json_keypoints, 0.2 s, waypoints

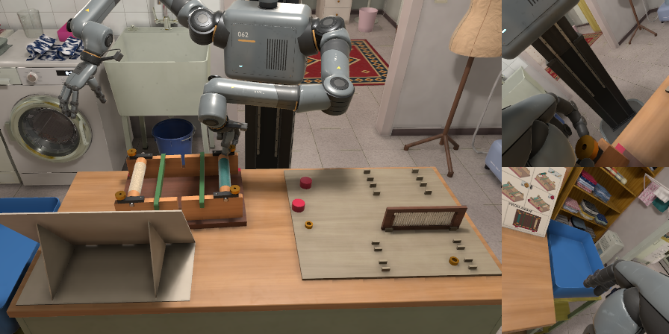R 424 -510 223, 0 0 -100, 91 -42 0, 96, tips 17 -13 122, 29 106 123, 6 107 125, -18 107 121. L 405 -50 114, 0 0 -100, 100 -1 0, 13, tips 17 -26 108, 26 -66 110, 6 -44 64, -14 -42 56. Base. Camera 1439 228 839, -79 -16 -60, -21 98 1
{"right": {"points": [423.9, -509.7, 343.5, 371.6, -485.6, 223.3, 476.6, -534.8, 223.7], "thumb": [16.9, -12.7, 121.9], "index": [29.1, 106.0, 123.5], "middle": [5.6, 107.0, 124.6], "ring": [-18.0, 106.8, 121.1]}, "left": {"points": [404.8, -50.7, 233.8, 421.2, -50.5, 113.8, 388.4, -50.1, 113.8], "thumb": [16.5, -25.8, 108.3], "index": [25.6, -65.7, 109.7], "middle": [5.6, -44.5, 63.7], "ring": [-13.5, -42.4, 56.3]}, "base": [0.0, 0.0, 0.000]}

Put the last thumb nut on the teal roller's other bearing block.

{"right": {"points": [423.7, -509.4, 343.6, 371.4, -485.4, 223.4, 476.4, -534.6, 223.8]}, "left": {"points": [404.5, -50.5, 235.0, 422.5, -50.3, 115.0, 386.7, -49.9, 115.0], "thumb": [16.5, -22.8, 107.3], "index": [25.7, -67.7, 108.7], "middle": [5.6, -44.1, 64.0], "ring": [-13.4, -42.5, 56.2]}, "base": [0.0, 0.0, -0.001]}
